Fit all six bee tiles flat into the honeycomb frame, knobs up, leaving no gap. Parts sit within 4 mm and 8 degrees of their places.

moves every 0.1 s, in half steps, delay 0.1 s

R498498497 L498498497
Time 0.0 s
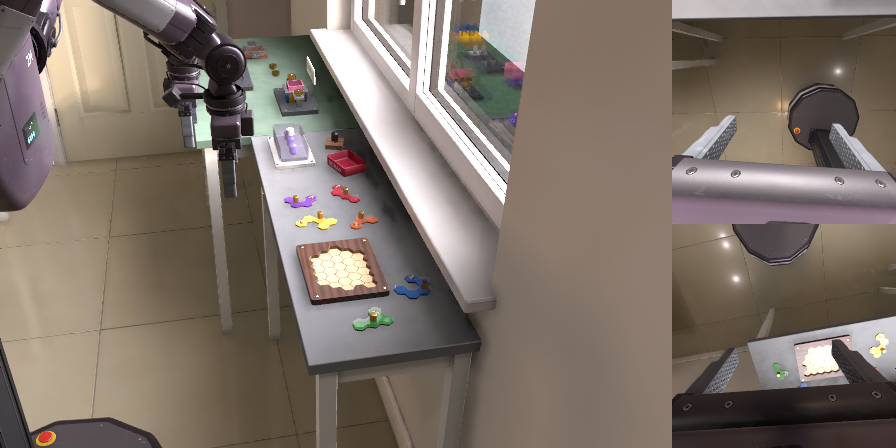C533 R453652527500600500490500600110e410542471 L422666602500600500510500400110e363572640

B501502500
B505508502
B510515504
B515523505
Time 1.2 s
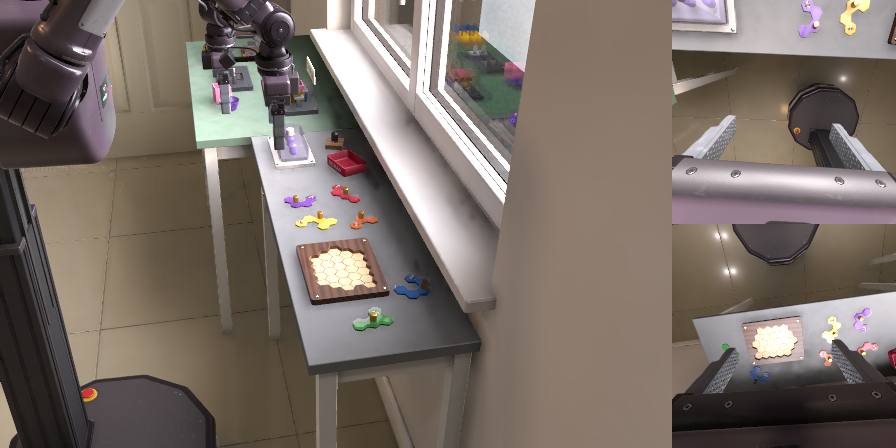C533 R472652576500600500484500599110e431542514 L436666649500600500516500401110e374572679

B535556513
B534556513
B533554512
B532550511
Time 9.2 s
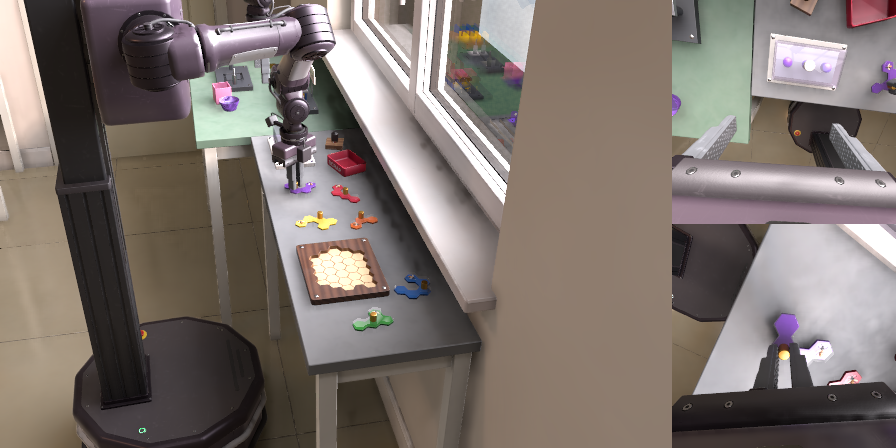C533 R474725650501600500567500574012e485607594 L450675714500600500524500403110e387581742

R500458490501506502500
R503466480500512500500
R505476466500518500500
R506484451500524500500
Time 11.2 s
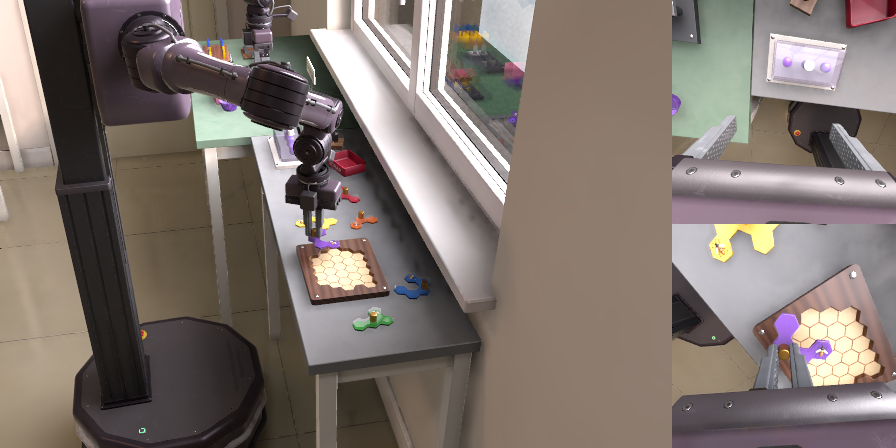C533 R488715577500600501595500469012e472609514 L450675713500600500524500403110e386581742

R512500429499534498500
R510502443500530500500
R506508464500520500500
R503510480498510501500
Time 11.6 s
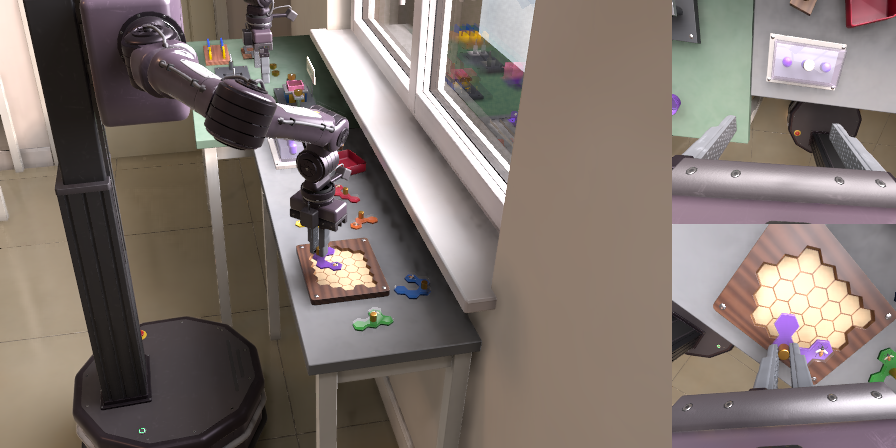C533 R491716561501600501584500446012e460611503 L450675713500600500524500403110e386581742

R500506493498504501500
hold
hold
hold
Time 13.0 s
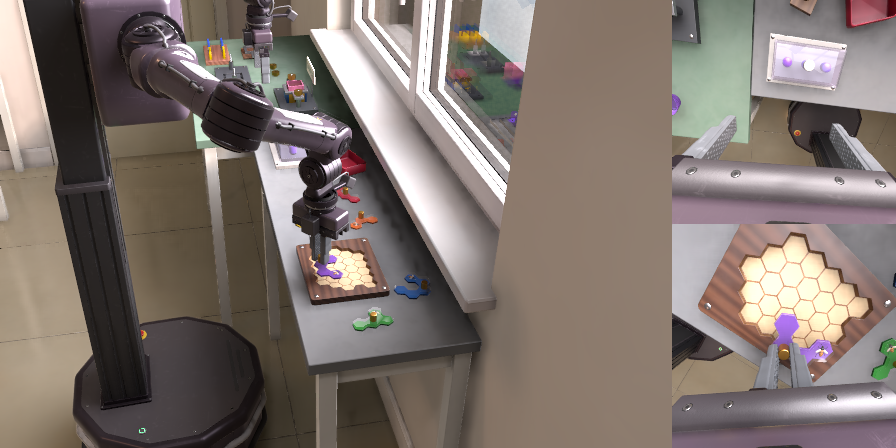C533 R491719559500600500581500442012e460611503 L450675713500600500524500403110e386581742

R497518500500502497500
R498516501
R497512500
R500510500
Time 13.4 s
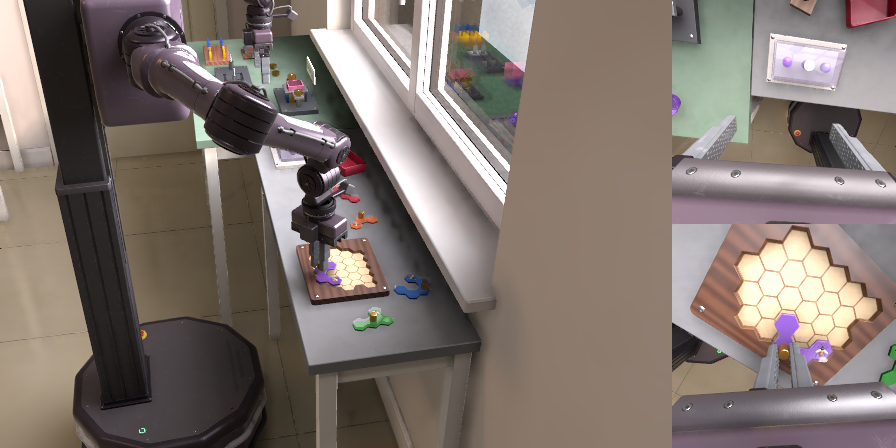C533 R491723559501600500581499441012e461613504 L450675713500600500524500403110e386581742

R499510498
R497510500
R497506500500500500510
R499502498
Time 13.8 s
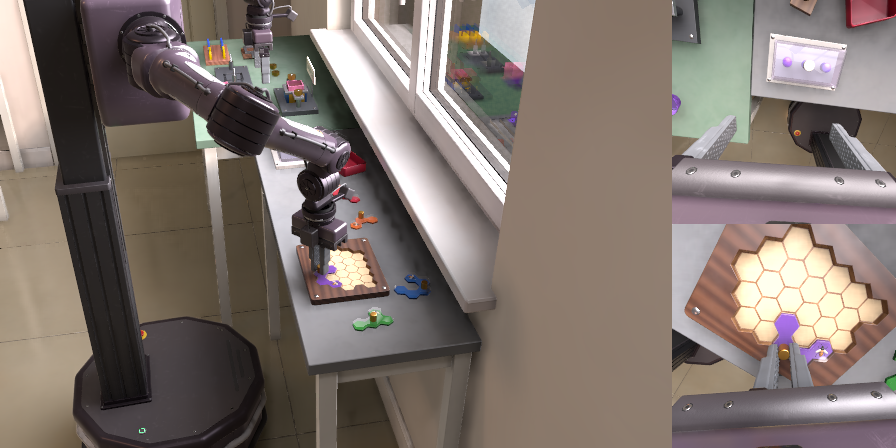C533 R491725559501600500581499441012e462614505 L450675713500600500524500403110e386581742

hold
R498500501
hold
hold
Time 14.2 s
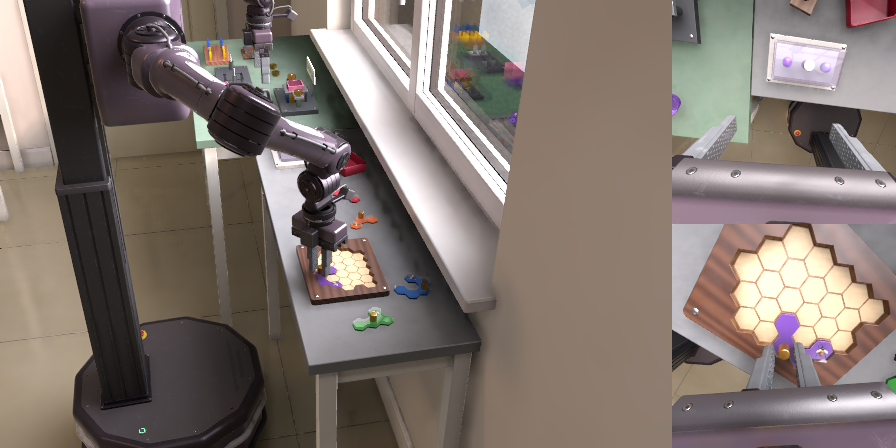C533 R491726559501600500581500441022e462614505 L450675713500600500524500403110e386581742

hold
R499490498
R497480500500500500510
R499470506
R502468516
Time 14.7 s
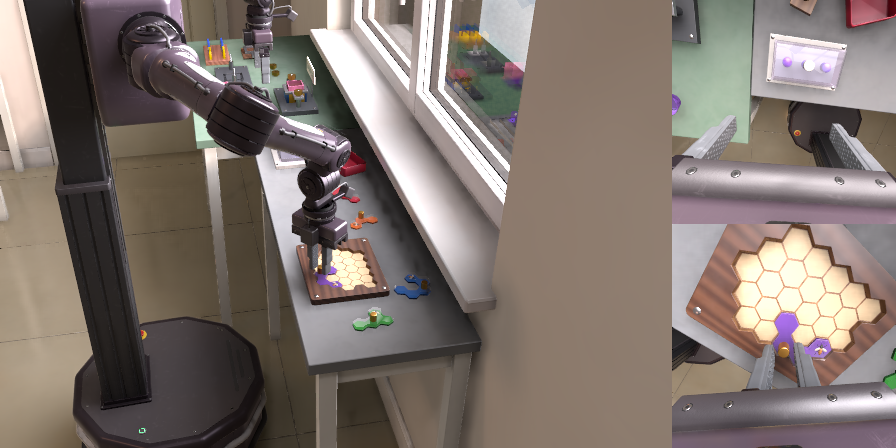C533 R491724559501600500581500441022e461613504 L450675713500600500524500403110e386581742

R505478541
R509490566
R514498587e570500568
R517500597e573500578
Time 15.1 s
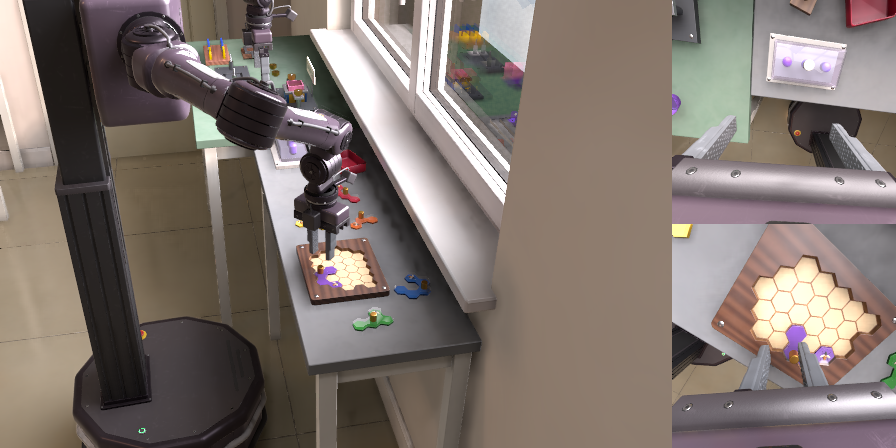C533 R493719568501600500581500441032e467612509 L450675713500600500524500403110e386581742

R516498600e566504586
R514498599e557508587
R514498599e549510590
R515498601e542508591
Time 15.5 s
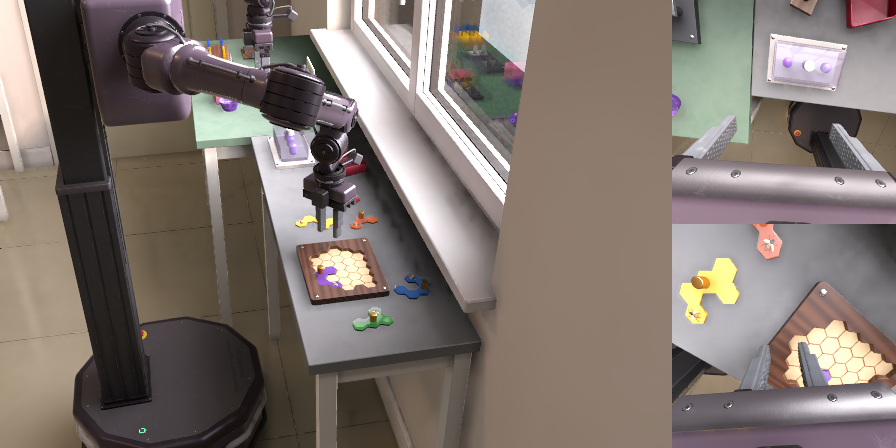C533 R497719590500600500581499441032e481613527 L450675714500600500524500403110e386581742

R516498600
R516498600
R515498598
R515498598
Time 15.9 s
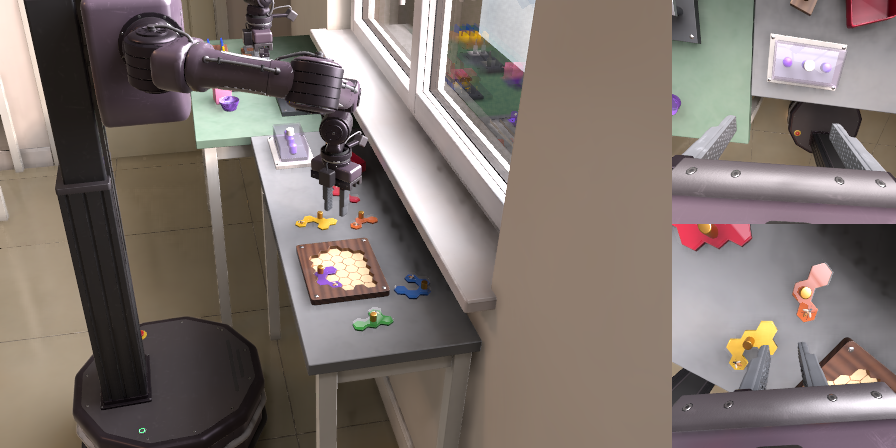C533 R500719612500600500581500441032e489615548 L450675714500600500524500403110e386581742

R517498597
R516498595
R514498587
R511498572
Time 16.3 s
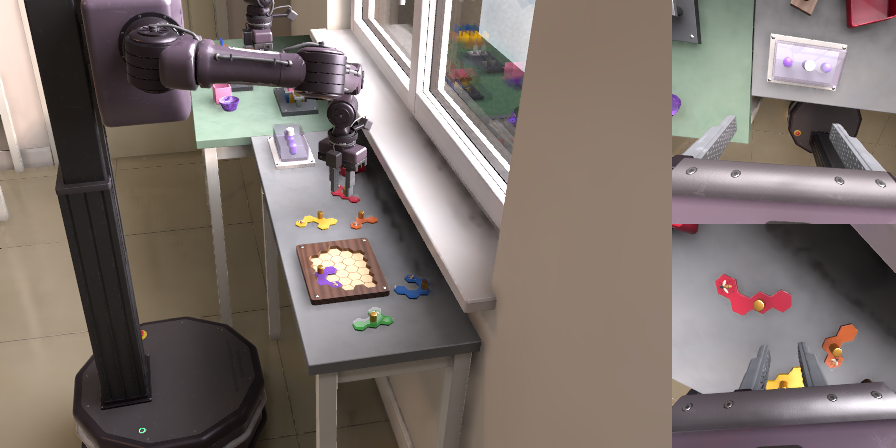C533 R504719634500600500581500441032e490618569 L450675714500600500524500403110e386581742

R508502544
R504506519
R501504504
hold
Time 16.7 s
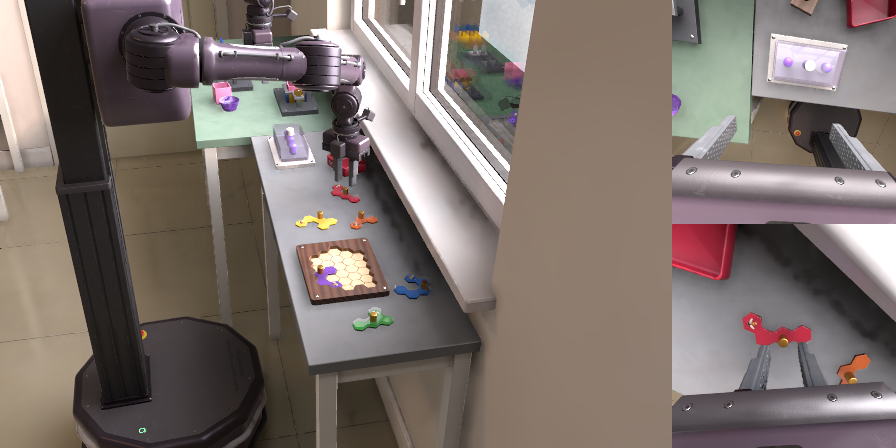C533 R506720646500600500581499441032e489620580 L450675714500600500524500403110e386581742

hold
hold
hold
hold
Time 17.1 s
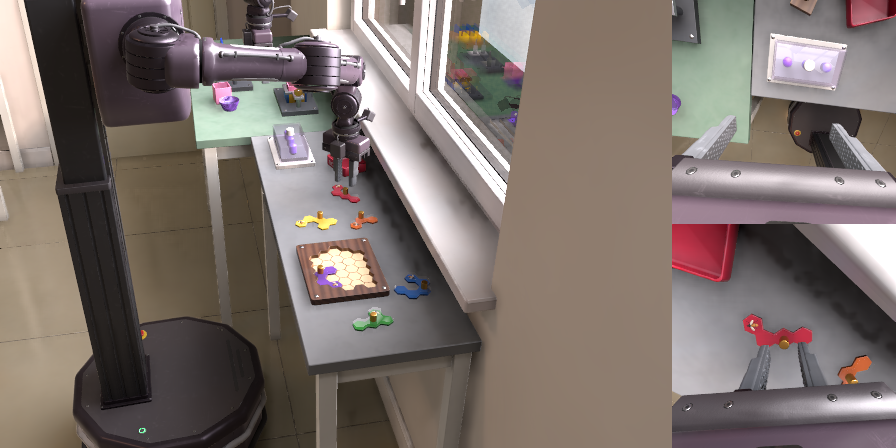C533 R506720646501600500581500441032e488620581 L450675714500600500524500403110e386581742

R499500496
R498500494
hold
hold
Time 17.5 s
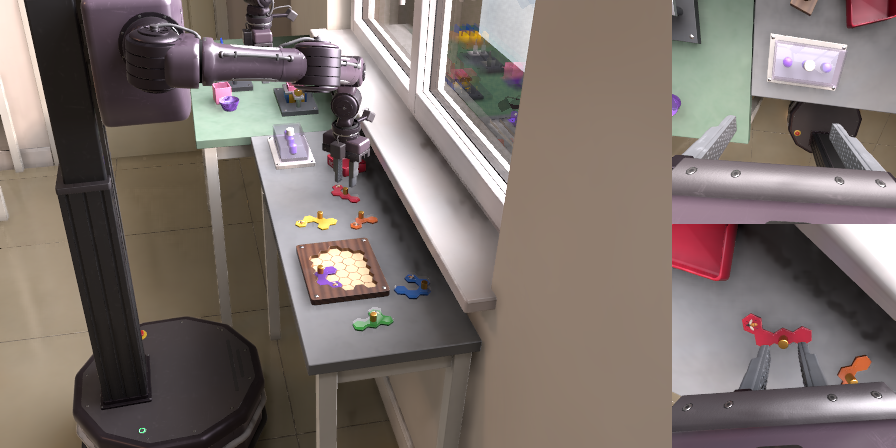C533 R506720645501600500581500441032e489620580 L450675714500600500524500403110e386581742

R499498498
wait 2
R499502498
R499508498
R499516498
R499520498
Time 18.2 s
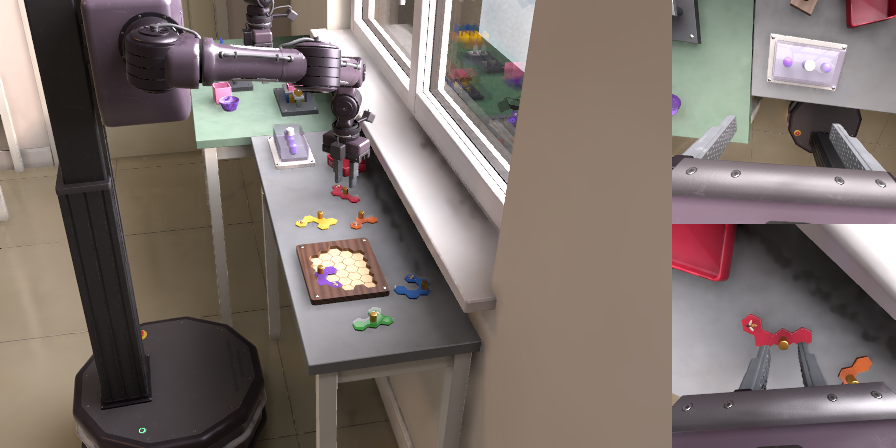C533 R506721645501600500581500441032e488620581 L450675714500600500524500403110e386581742

R499522498
R499520498500502500468
R499512498
R499504498
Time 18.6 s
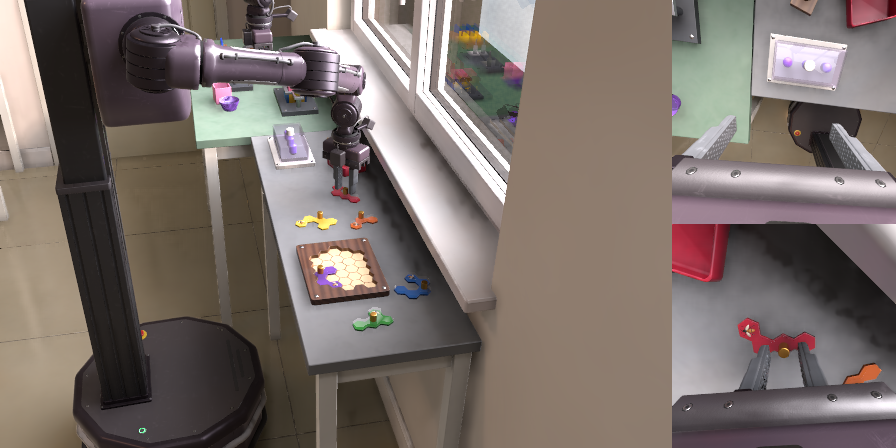C533 R506726646500600500580500441032e488623582 L450675714500600500524500403110e386581742

R499500498
hold
hold
hold
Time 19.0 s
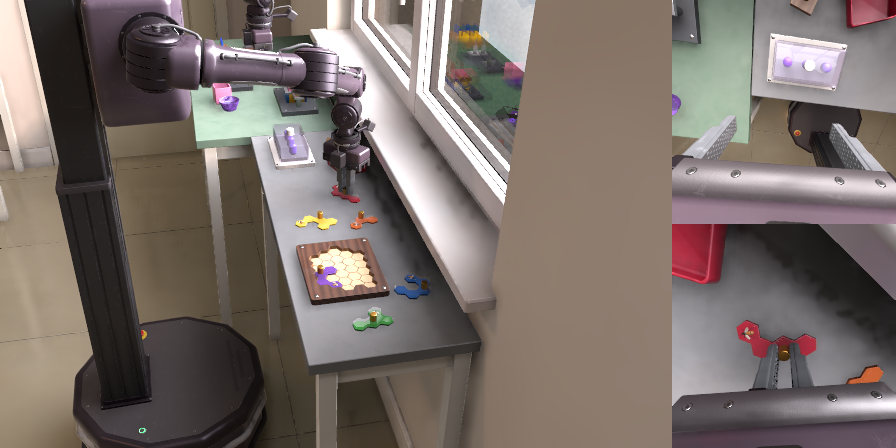C533 R506727646500600500580500440013e487624582 L450675714500600500524500403110e386581742

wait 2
R499490498
R498478497
R498460497
R499448496500502500500
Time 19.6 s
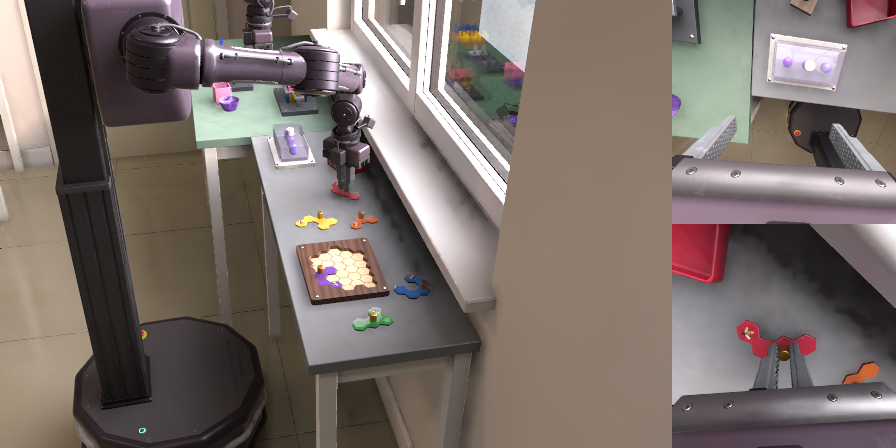C533 R506724646500600500580499440012e488623582 L450675714500600500524500403110e386581742

R497452485500512500500
R493466470501526502500
R488482444501546502500
R484494417500562500500e507504422
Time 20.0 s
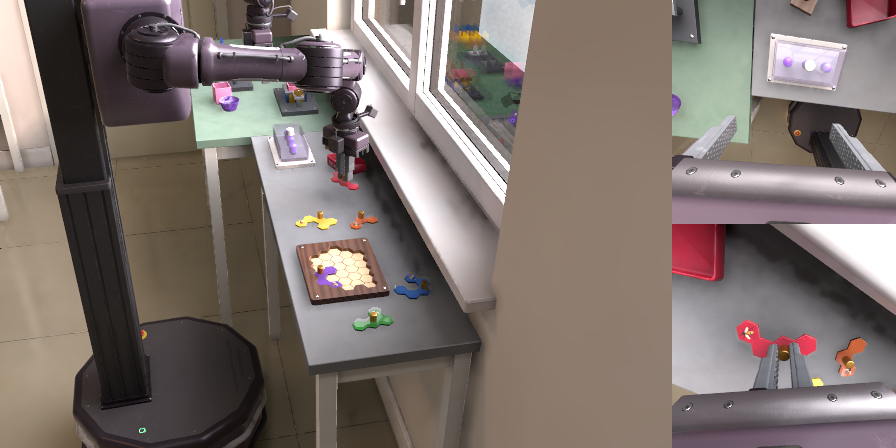C533 R505715641500600500571500429012e490618576 L450675714500600500524500403110e386581742

R480500403500568500500
R478500397500570500500
R480500395500572500500
R480498395500572500500
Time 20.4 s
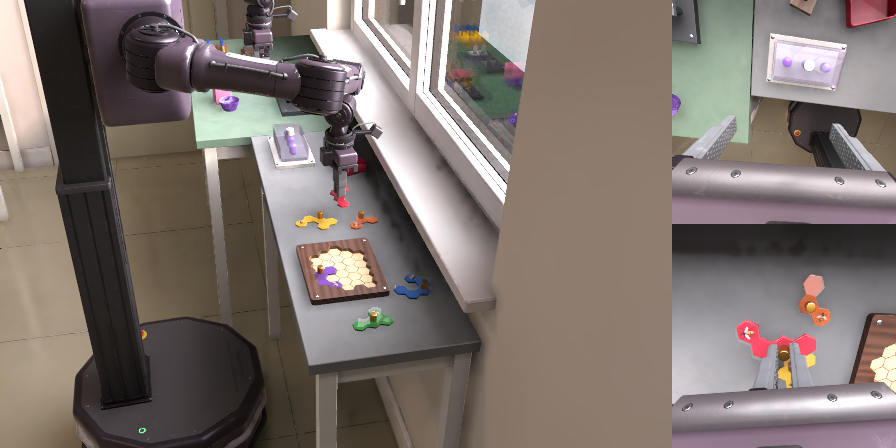C533 R502715620501600500526500403012e490620555 L450675713500600500524500403110e386581742

R478500397500570500500
R480500395500570500500
R480500395501572502500
R480500398501570502500e450492412
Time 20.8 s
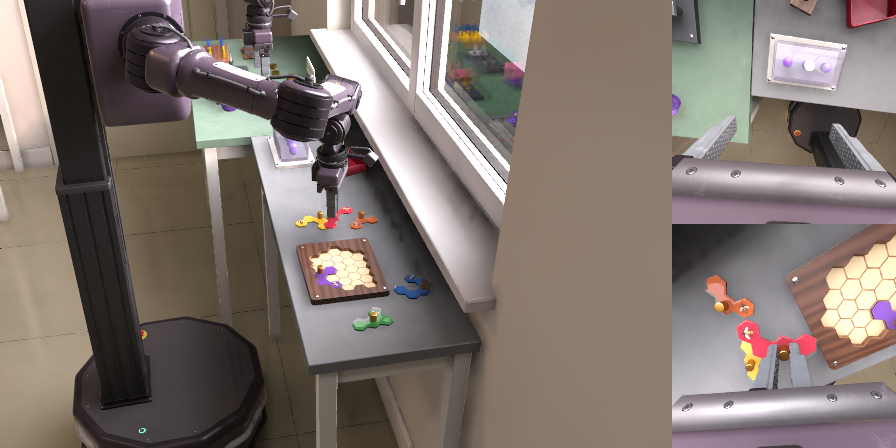C533 R498715597501600500472500404012e483621532 L450675714500600500524500403110e386581742

R481500407500568500500
R485502422500562500500
R490508450498544501500
R495512476498524501500
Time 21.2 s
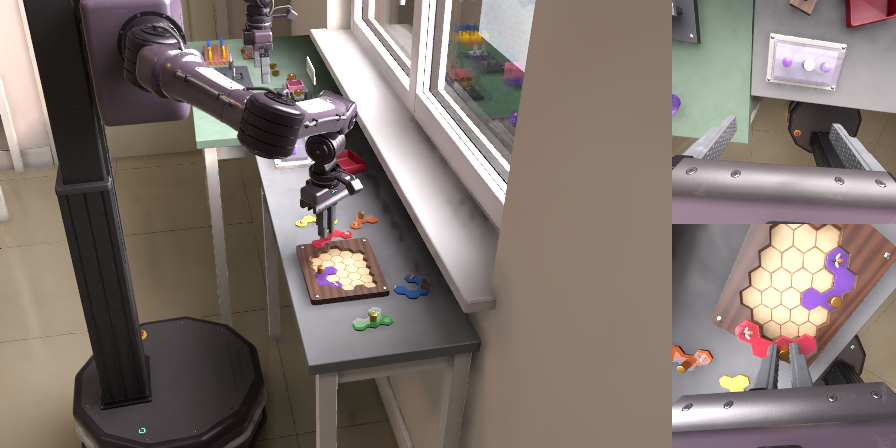C533 R494716578501600500430501429012e472620515 L450675713500600500524500403110e386581742

R497508492
R498502497500502500500
hold
hold
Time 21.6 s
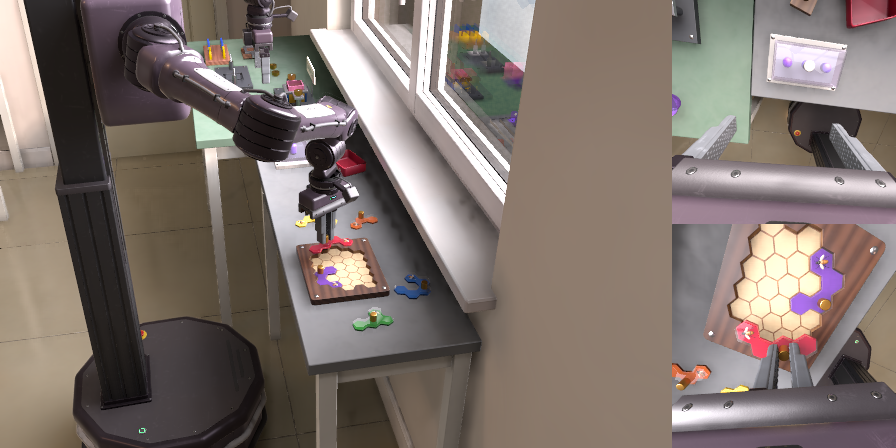C533 R494717577500600500425500434012e470621513 L450675714500600500524500403110e386581742

hold
hold
R498498501
hold
R498498501
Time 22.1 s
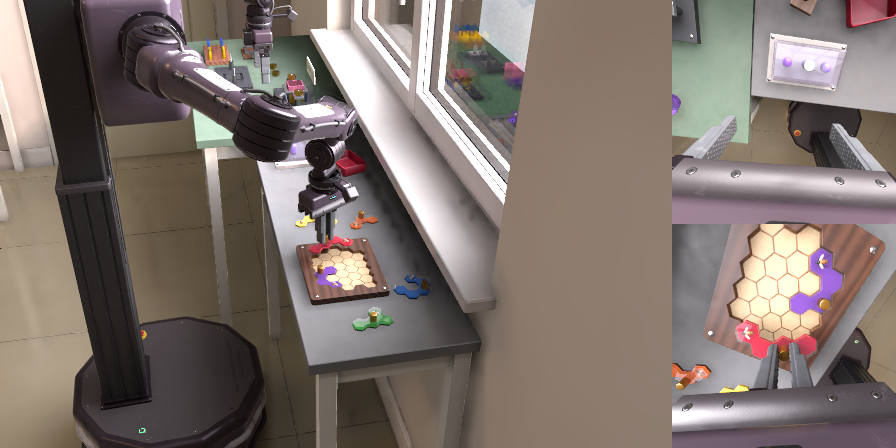C533 R494717577500600500425500434012e470621513 L450675713500600500524500403110e386581742

hold
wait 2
R500508500
R500516500
R500518500
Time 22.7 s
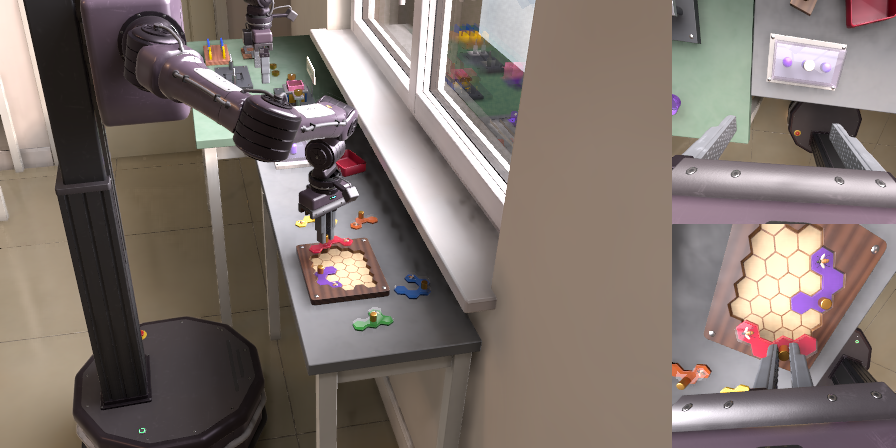C533 R494718577500600500425500434012e470621513 L450675713500600500524500403110e386581742

R500518500
R498516501
R497514500
R499512498
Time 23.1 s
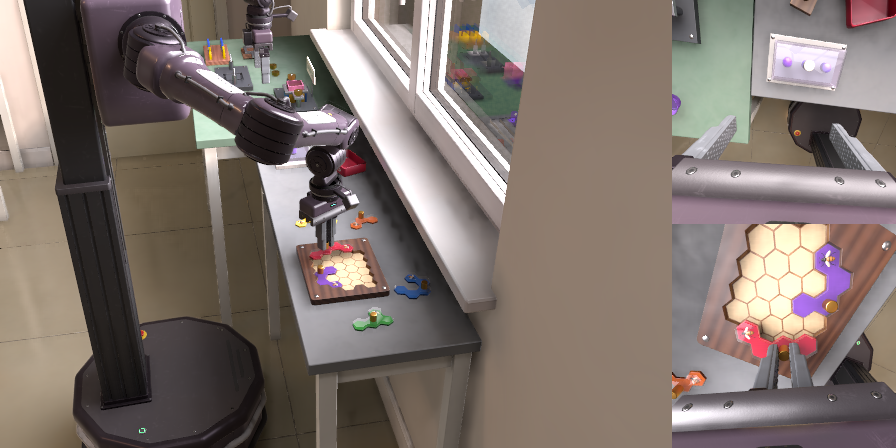C533 R494722577500600500425500434012e471623514 L450675713500600500524500403110e386581742

R499510498
R497508500
R497506500500500500510
R499504498
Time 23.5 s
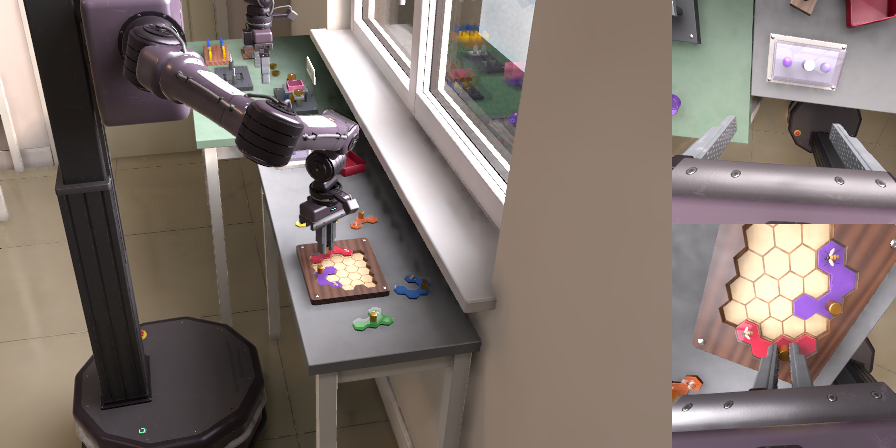C533 R494725577500600500425500434012e471624515 L450675713500600500524500403110e386581742

hold
hold
hold
hold
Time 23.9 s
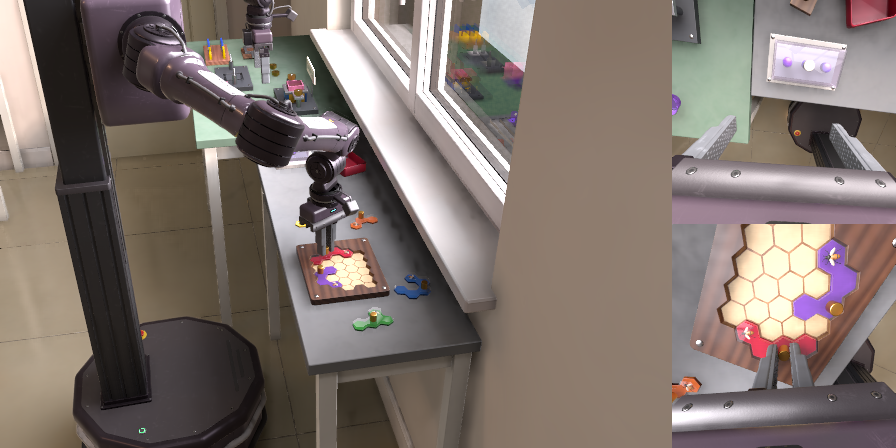C533 R494725577500600500425500434021e471624515 L450675713500600500524500403110e386581742

hold
hold
R497492500
R498482501502500499510
R499472506502502499500
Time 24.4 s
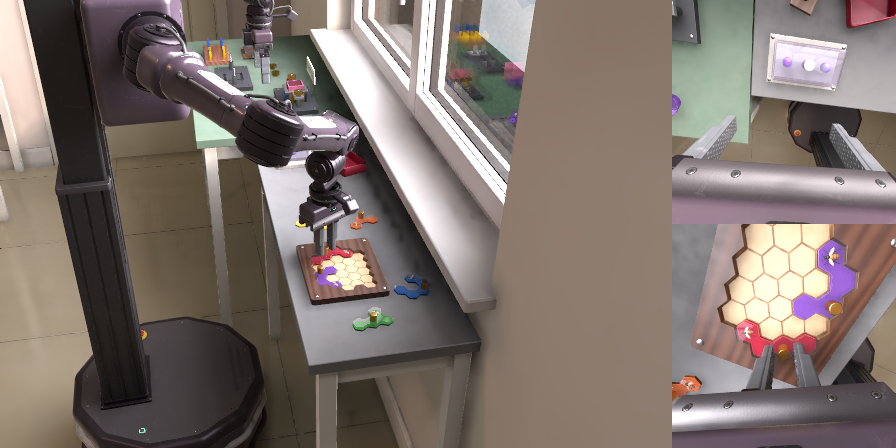C533 R494724577500600500425500434022e471624515 L450675713500600500524500403110e386581742

R498468514500504500500 L497498500
R494478536500510500500
R492490560500516500500e537504547
R491496582500518500500
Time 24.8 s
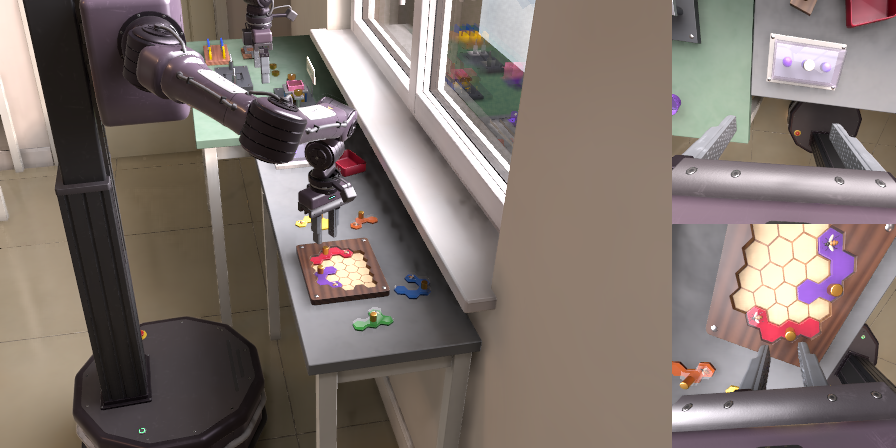C533 R493719583500600501422501438032e472623516 L450675713500600500524500403110e386581742

R490498592500518500500
R488500596500520500500e549504593
R489498593500520500500e544494594
R491496582500518500500e534492587
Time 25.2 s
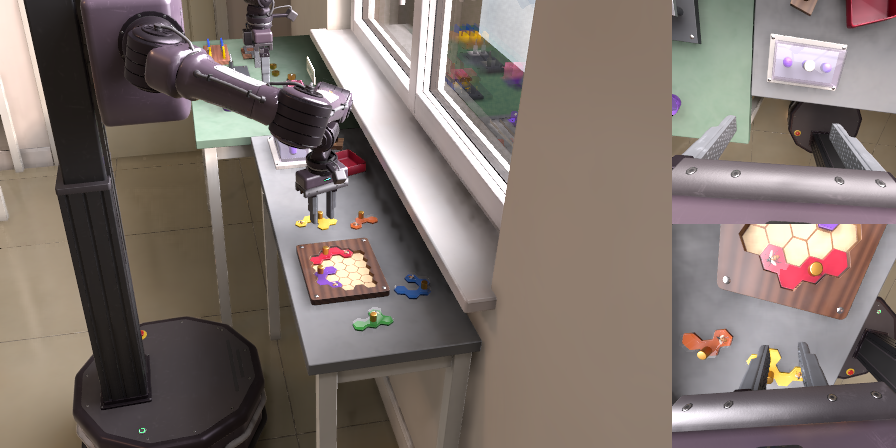C533 R492719604500600500413500450032e483625532 L450675714500600500524500403110e386581742

R489500566500516500500e523494572
R495504541502512499500e512498543
R497506520
R499504506500502500500
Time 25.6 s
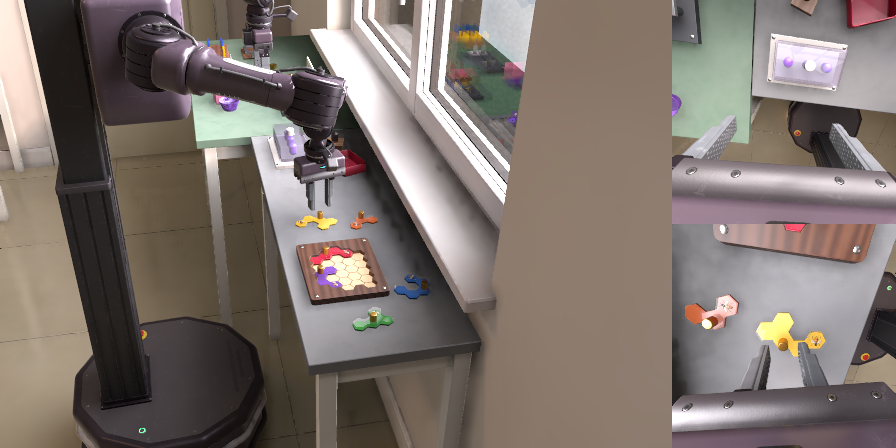C533 R490720616501600500409501460032e488623547 L450675714500600500524500403110e386581742

hold
hold
hold
R496502498
R498506497
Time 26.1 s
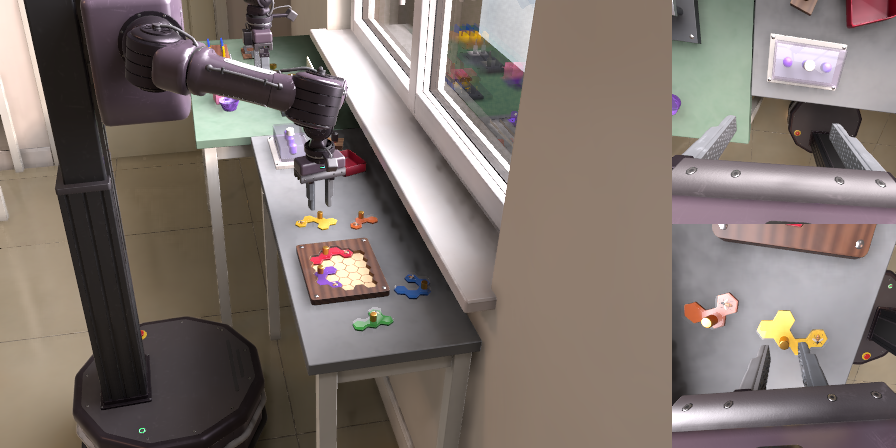C533 R490720617501600500408500460032e488624549 L450675714500600500524500403110e386581742

R499512498
R499520498
R499524498
R500522497502500499468
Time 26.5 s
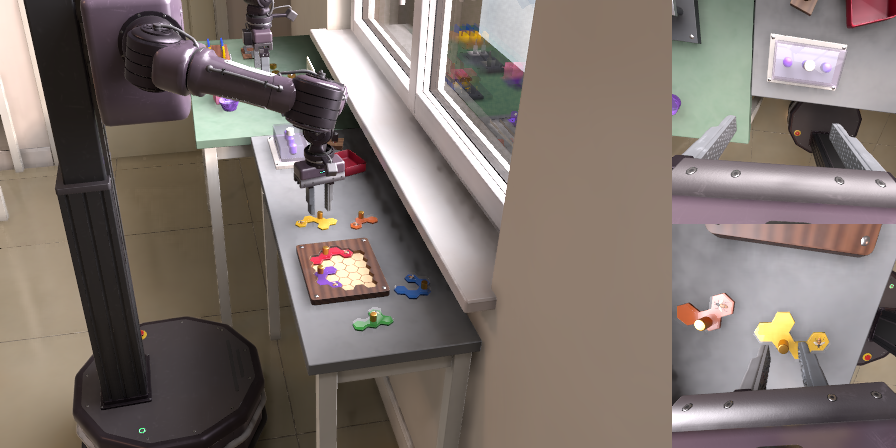C533 R490724617500600500408500460032e488625549 L450675714500600500524500403110e386581742

R499514498
R498508497
hold
hold
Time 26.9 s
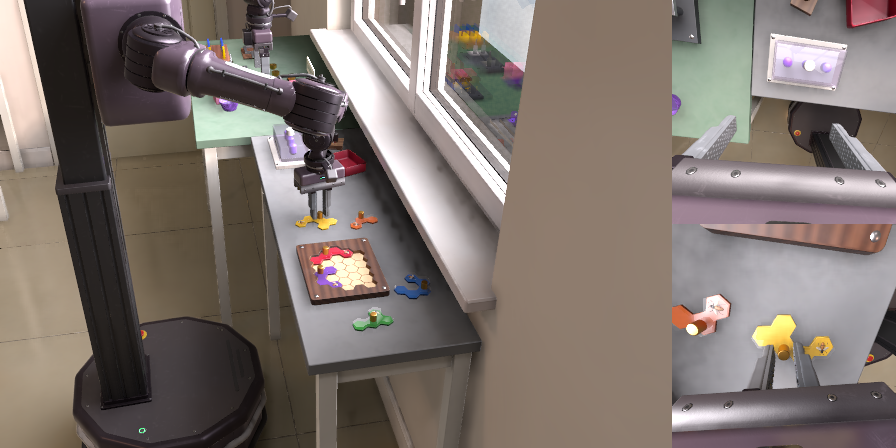C533 R490727617501600500408501460014e488627549 L450675714500600500524500403110e386581742

hold
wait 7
R499492496
R499486496
R499476498
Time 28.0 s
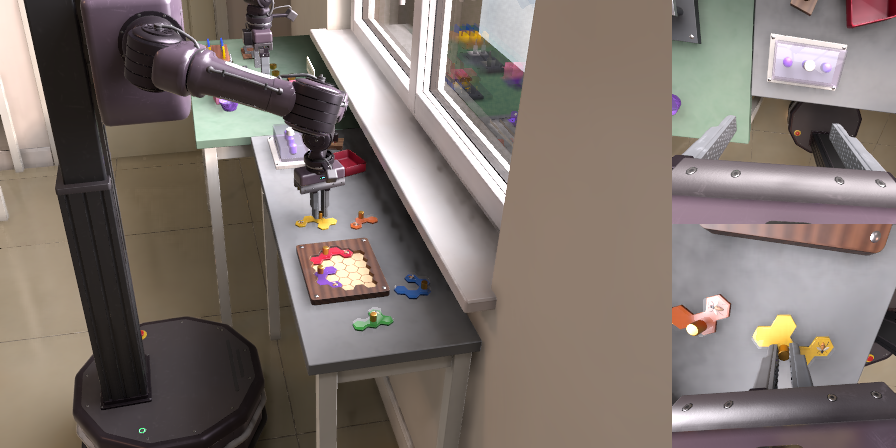C533 R490726617501600500408501460012e488627549 L450675714500600500524500403110e386581742

R497468500
R499464496498502501500
R501464492500506500500
R504468485500510500500
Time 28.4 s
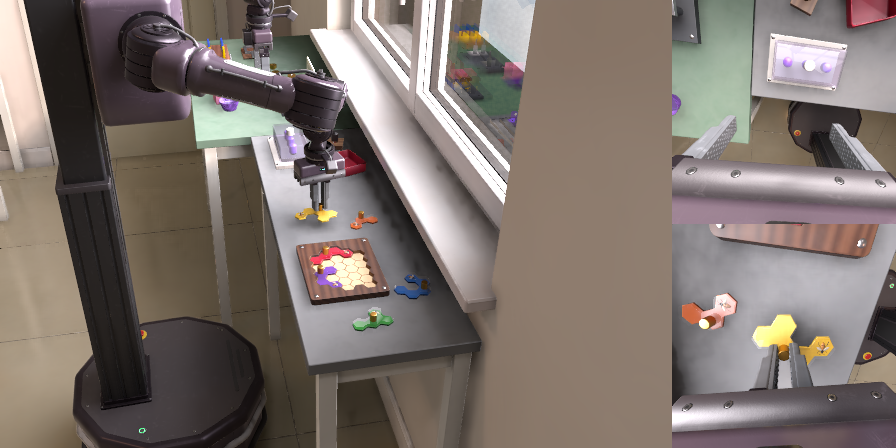C533 R490720616501600500408501460012e488624548 L450675714500600500524500403110e386581742

R507476475500514500500e501470484
R514486462501524502500e498464474
R521494447501532502500
R525498437500534500500
